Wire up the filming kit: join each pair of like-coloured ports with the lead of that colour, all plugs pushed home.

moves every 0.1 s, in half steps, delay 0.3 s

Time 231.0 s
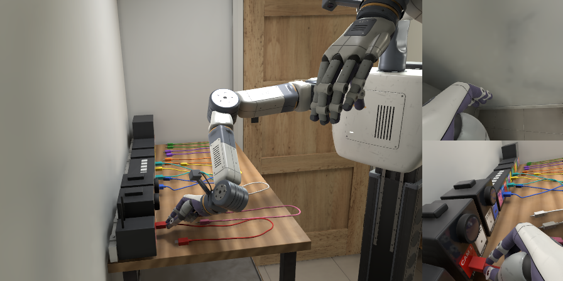C517 R466630476425566489486500599000t513539624i516554626m506544563r490542556l478542551e506558523 L548531388500600500577500563096t515512623i521394624m504394625r487393622l472396602e636525384

Rm500501500r500501500
Rt503511496i503485494m500500502r500500502l500499501
R499502497t502494500i500505499m500499507r500499506l501498505
Rt502482500i499520499m500499507r501497506l501497506
Rt501480501i498522499m500500506r500498507l501498507
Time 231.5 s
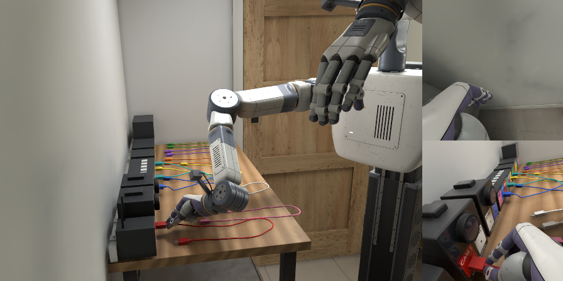C517 R466630476425566489485500599000t514539624i516554626m506545563r490543556l478542551e506558523 L548531388500600500577500563096t515512623i521394624m504394625r487393622l472396602e636525384

Ri498522499m500501504
Rt499494500i499508499m500500502r500501503l500500502
Ri500500501m500499503r500500502l500500501
Ri501497501m500499502
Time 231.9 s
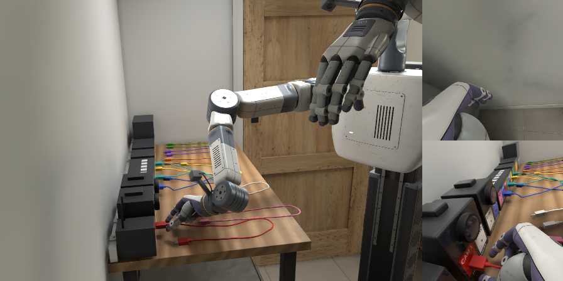C517 R466630475425566489485500599022t516522624i515573625m506544571r490540563l479539558e506558523 L548531387500600500577500563096t515512623i521394624m504394625r487393622l472396602e636525384

Ri500497500
R502500501
R506500501
R508498502
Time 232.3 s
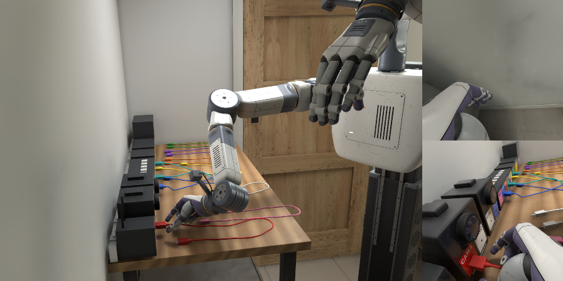C517 R466630475425566489485500599026t515519624i515576626m506543574r490540566l478539559e506558523 L548531388500600500577500563096t515512623i521394624m504394625r487393622l472396602e636525384

R515490502
R524478503
R534462502502500497500
R540452496502500492500
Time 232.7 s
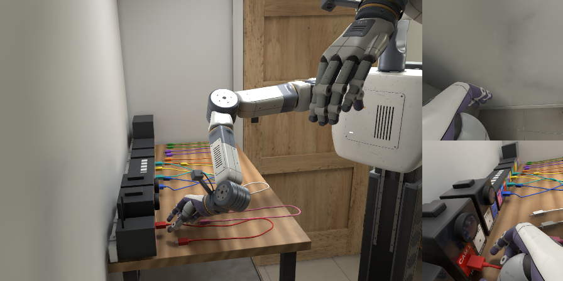C517 R467629476425566488485500599025t515519624i515575625m506543574r490540566l478539559e506558524 L547531388500600500577500563096t515512623i521394624m504394625r487393622l472396602e636525384

R545462471504500481500
R548482447505498473500e514474457 Le500500500
R541512440503498472500e520484444
R528530449503498476500e518502450
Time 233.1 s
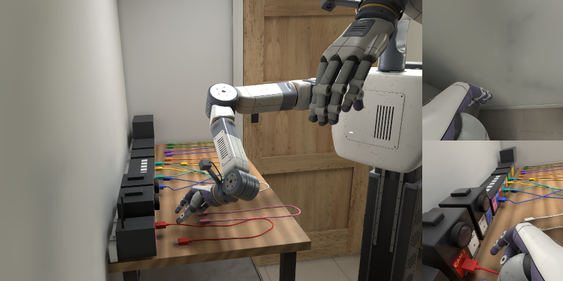C517 R474622475428569489485500599025t515519624i515575625m506543574r490540566l478539559e506554525 L548531388500600500577500563096t515512623i521394624m504394625r487393622l472396602e636525384

R518538466503498483500
R511532481
R507520492
R502506497500500500500
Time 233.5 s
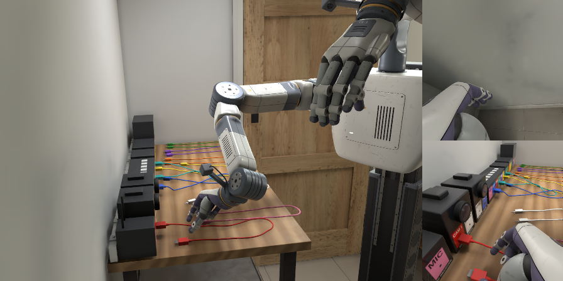C517 R482625464442581490483500599025t515519624i515575625m506543574r490540566l478539559e509551516 L548531387500600500577500563096t515512623i521394624m504394625r487393622l472396602e636525384

hold
R500500500
hold
R491510504t500505500i500496500
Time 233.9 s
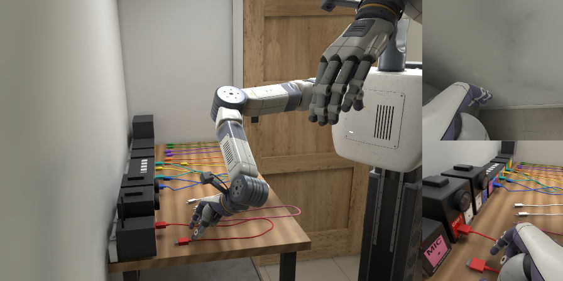C517 R483629463443582490483500599025t515519624i515575625m506543574r490540566l478539559e510554513 L548531388500600500577500563096t515512623i521394624m504394625r487393622l472396602e636525384

R474524508500498500500
R467534508i500496500
R478534505500498500500t500504500i500496500
R490524501t500504500i500496500
R498512499t500504500i500496500
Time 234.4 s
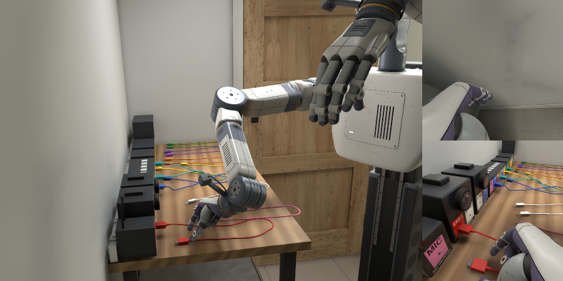C517 R481631463443582490483500598021t515522624i515572625m506543574r490540566l478539559e510555513 L548531388500600500577500563096t515512623i521394624m504394625r487393622l472396602e636525384

R501506498t500504500i500496500
Rt500504500i500496500
Rt499504500i500496500
Rt499505500i500496500
